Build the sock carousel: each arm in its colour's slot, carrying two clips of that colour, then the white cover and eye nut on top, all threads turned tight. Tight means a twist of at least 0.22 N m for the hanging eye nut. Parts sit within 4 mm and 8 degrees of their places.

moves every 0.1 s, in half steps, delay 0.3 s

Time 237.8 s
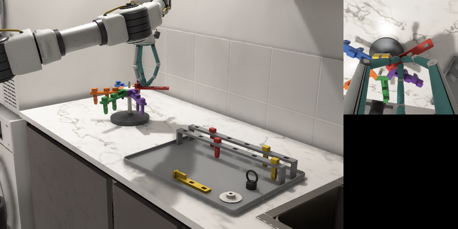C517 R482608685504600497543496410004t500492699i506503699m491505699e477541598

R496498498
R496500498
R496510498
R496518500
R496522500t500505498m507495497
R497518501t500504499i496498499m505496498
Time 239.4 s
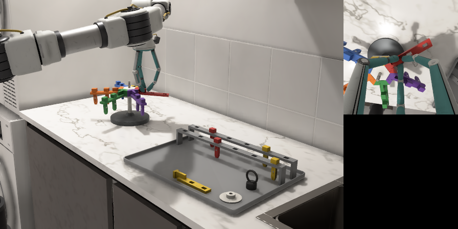C517 R482612685504600497543496410016t500486700i511506700m486508699e478543598

hold
R499480497t500495500i505503500m496503500
R502462492
R510452485t500496500
R518458471500504500500
R539476448500510500500
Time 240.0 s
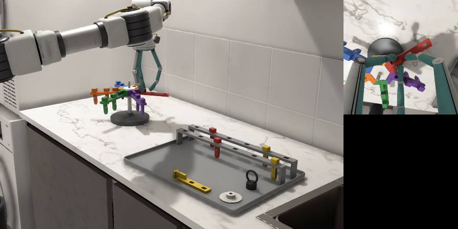C517 R482610685504600497543496410030t500479700i519511700m482510699e478542598

R560492422500518500500
R576504401502526501500
R584512390502532501500
R586516386502536501500e527512393
R587516384502536501500e522510400
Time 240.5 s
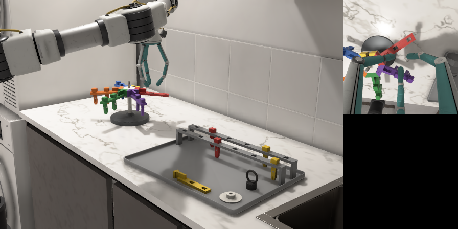C517 R491605674503600497535496406032t500478700i520511700m481511699e482540587

R587516384502536501500
R589516385502536501500
R589516385502536501500
R589516385500536500500
R589516385500536500500
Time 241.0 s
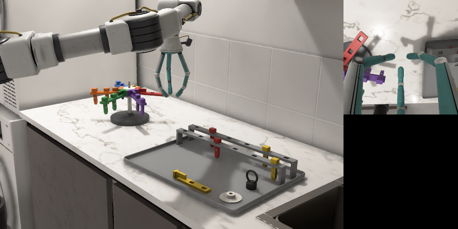C517 R510609651502600499511499401032t500478700i520511700m481511699e487543565

R587516384500536500500
R586516386502536501500
R582516391502534501500
R569522409500526500500
R551530431500518500500e500510473
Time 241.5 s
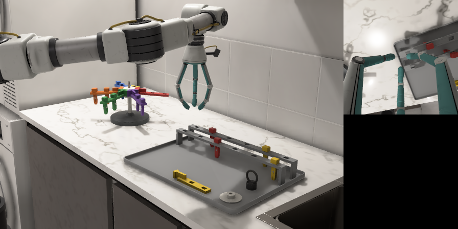C517 R529613627500600499485499401032t500478700i520511700m481511699e487546549

R532538458e499516484
R516536477500506500500e500514491
R505526489
hold
hold
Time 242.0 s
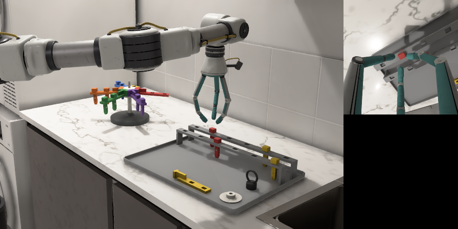C517 R540620614500600500472500404032t500478700i520511700m481511699e487549542

hold
hold
R497500501
R497504501
R497516501
R497526501t500503500i497498500m502498500
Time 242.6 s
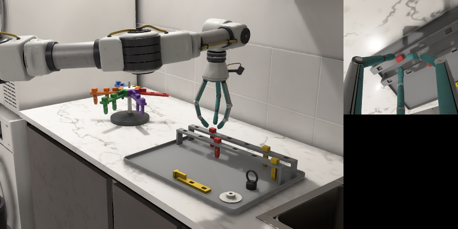C517 R540622613500600500472500404032t500478700i520511700m481511699e487550542

R496524500t500509500i492495500m507496500
Rt500502499i497498499m503498499
R496502500t500507498i491495497m509495497
Rt500504500i496498500m503498500
Rt500503501i497499501m502499501
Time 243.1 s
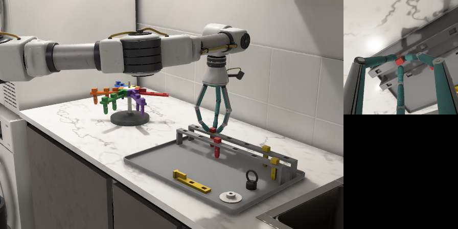C517 R540626613500600500472500404020t500484699i514508700m486508699e487551542

Rt500499500i500499500m501499500
Rt500504498i494496497m507495497
Rt500508496i489494495m512492495
Rt500510496
Rt500509497
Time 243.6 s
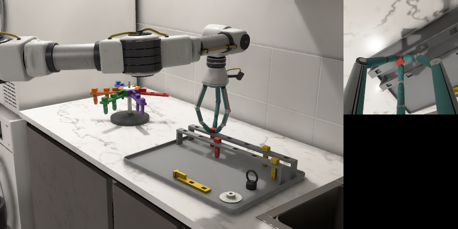C517 R540626613500600500472500404016t500484699i511506699m488508699e487551542

hold
Rt500507498m511492495
R497486501
R497466501
R496434503
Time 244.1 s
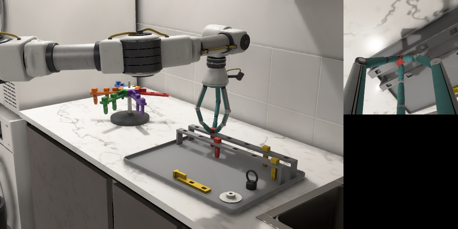C517 R540626613500600500472500404013t500486698i510506698m489507698e487552542

R494402504
R487386514500498500500
R475388528500494500500m510491496
R460408552499486502500
R443434577499478502500
